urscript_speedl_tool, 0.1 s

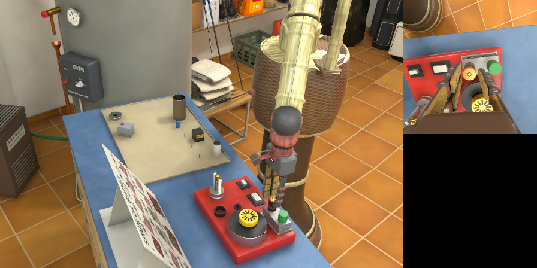R 240 863 914, 0 100 1, 35 1 -94, 35. Base. Camera 997, 1 57 82, 100 -2 0

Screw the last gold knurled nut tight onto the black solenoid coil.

speedl(in_tool([0.000, 0.000, 0.000, 0.02, -0.02, -1.92]), a=5)
rq_move(187)
set_base([0.000, 0.000, 0.00])
